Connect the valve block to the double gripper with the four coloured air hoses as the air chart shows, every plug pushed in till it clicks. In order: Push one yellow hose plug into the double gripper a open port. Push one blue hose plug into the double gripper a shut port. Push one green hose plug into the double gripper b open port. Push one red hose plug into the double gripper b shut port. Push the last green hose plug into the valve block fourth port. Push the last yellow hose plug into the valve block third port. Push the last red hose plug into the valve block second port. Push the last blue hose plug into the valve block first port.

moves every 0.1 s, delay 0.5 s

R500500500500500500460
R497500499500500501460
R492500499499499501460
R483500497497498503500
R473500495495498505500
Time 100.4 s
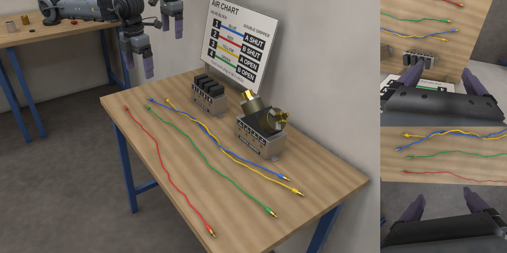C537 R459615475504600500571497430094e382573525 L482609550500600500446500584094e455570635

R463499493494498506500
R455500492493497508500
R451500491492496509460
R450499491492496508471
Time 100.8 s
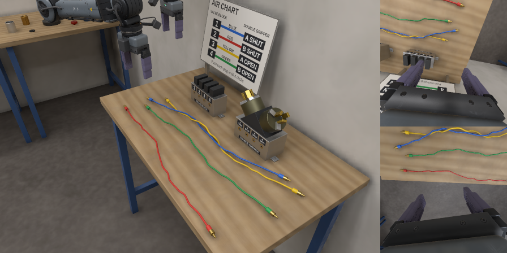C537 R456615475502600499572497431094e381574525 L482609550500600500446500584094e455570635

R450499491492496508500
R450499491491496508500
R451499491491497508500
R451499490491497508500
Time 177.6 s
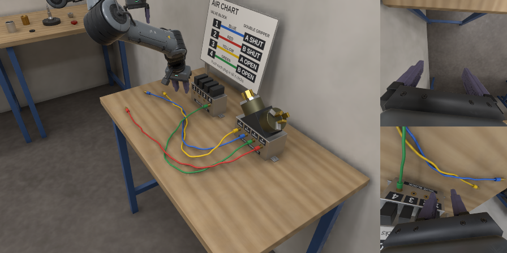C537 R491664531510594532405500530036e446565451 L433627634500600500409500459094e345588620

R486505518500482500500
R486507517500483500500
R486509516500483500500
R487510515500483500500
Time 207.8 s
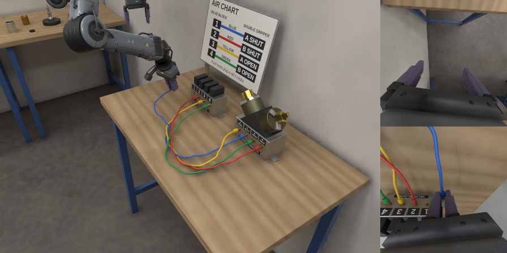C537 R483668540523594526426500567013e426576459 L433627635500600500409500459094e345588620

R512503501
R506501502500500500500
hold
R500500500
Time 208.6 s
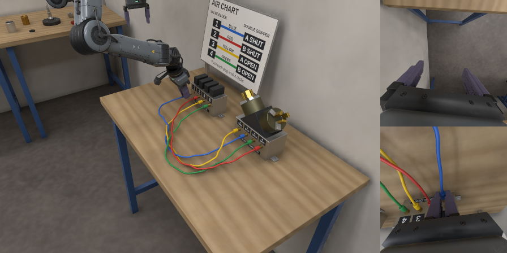C537 R496675536529594518447500585013e426581467 L433627635500600500409500459094e345588620

R501499501
R503499502
R504499503
R505499504
R505499504
R505500503
R505500502
R505500503
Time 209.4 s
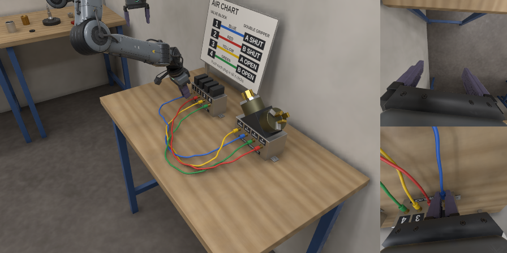C537 R497674537529594518447500585013e427582468 L433627634500600500409500459094e345588620

R506499504
R508498505
R510498506501500498500
R512498507
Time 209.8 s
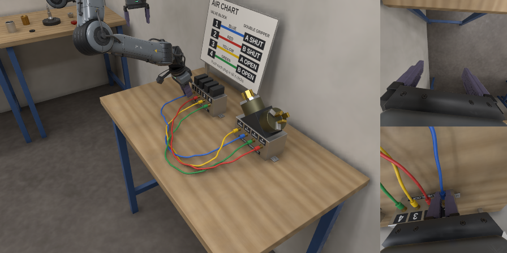C537 R499674538529594518447500585013e428583469 L433627635500600500409500459094e345588620

R514497508502500497500
R516497510
hold
R513497508
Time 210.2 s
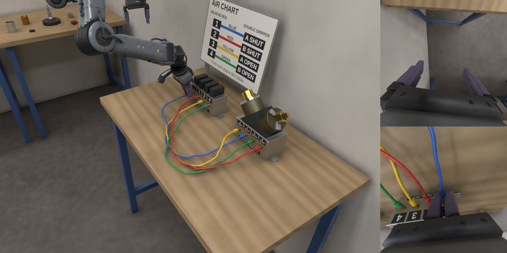C537 R500674539528594518447500585013e429583471 L433627634500600500409500459094e345588620

hold
R512497507
R508497505502500498500
R504498502501500499500
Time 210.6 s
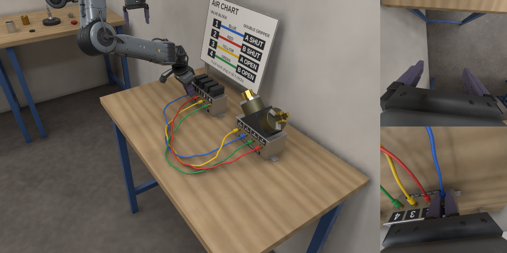C537 R502674540529594518446500584013e430584472 L433627634500600500409500459094e345588620

R500499500
R497499498
hold
hold
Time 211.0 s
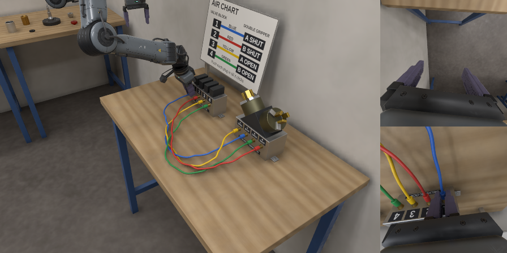C537 R502674540528594518446500584013e430584472 L433627634500600500409500459094e345588620

hold
R497499498500500501517
hold
hold
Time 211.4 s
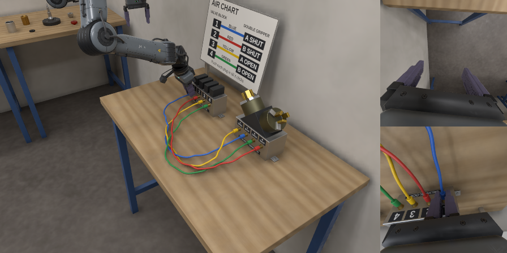C537 R502674540529594518446500584013e430584471 L433627635500600500409500459094e345588620

hold
hold
hold
R499497500
R497493499
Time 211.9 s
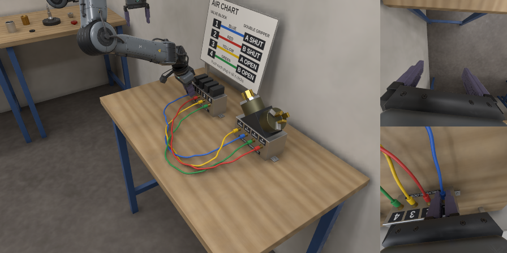C537 R502674540529594519447500585013e430584472 L434626635500600500409500459094e345588620

R495487497
R492479495
R487470491
R482464489
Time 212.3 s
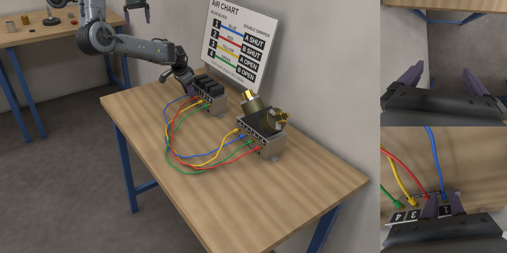C537 R501674539529594518447500585030e429583471 L433627635500600500409500459094e345588620

R479463487500500500530
R476464485
R476467485
R479473487
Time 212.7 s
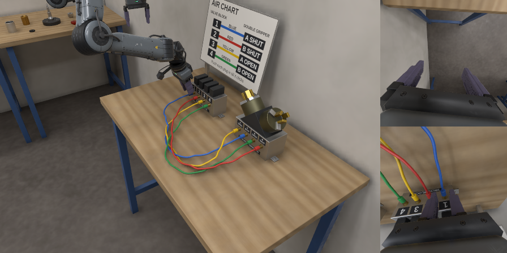C537 R499668538529594518447500585030e427582468 L433627635500600500409500459094e345588620

R484480491
R490487494
R495493497
R498498499
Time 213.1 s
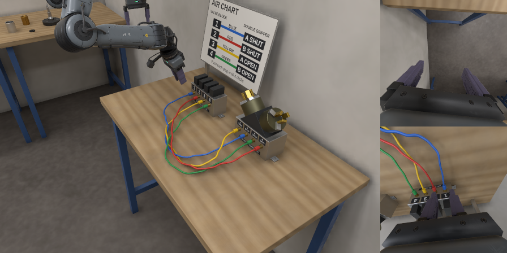C537 R489652532529594519446500584030e418574458 L433627635500600500409500459094e345588620

hold
hold
hold
hold
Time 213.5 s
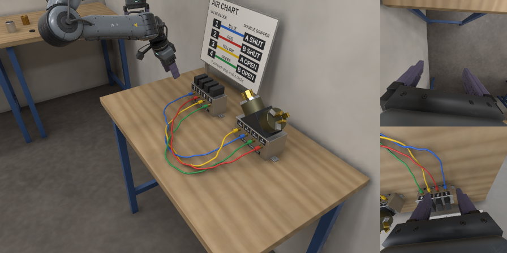C537 R482642528529594519447500585060e413568452 L433627634500600500409500459094e345588620

hold
hold
hold
hold
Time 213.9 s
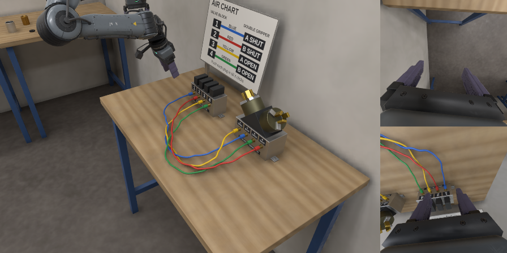C537 R482642528529594519447500584060e412567452 L433627634500600500409500459094e345588620

hold
hold
hold
hold
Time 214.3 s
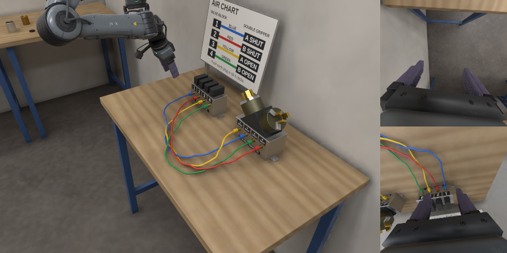C537 R482642528529594519447500585060e412567452 L433627635500600500409500459094e345588620

done
